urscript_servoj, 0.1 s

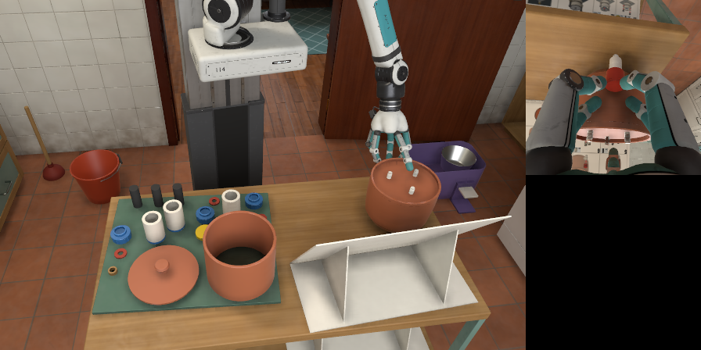R joints -54 44 111 -58 24 74, 441 383 109, 39 -4 -92, 77 56 30, 99, tips 0 -29 146, 27 -8 147, 16 21 147, -69 95 129, -25 -8 147. Torso joints 855. Base. Camera 1265 -246 922, -71 21 -67, 28 96 1
servoj([-0.9461, 0.7627, 1.9359, -1.0066, 0.4166, 1.2837])
rq_move(95)
set_thumb([0.000, -0.029, 0.146])
set_index([0.027, -0.008, 0.147])
set_middle([0.016, 0.021, 0.147])
set_ring([-0.069, 0.095, 0.129])
set_little([-0.025, -0.008, 0.147])
set_torso([0.855])
set_base([0.000, 0.000, 0.0000])

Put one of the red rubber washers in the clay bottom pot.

servoj([-0.8789, 0.6456, 1.9802, -0.6775, 0.4236, 0.8974])
set_thumb([0.000, -0.029, 0.147])
set_base([0.000, 0.000, 0.0001])
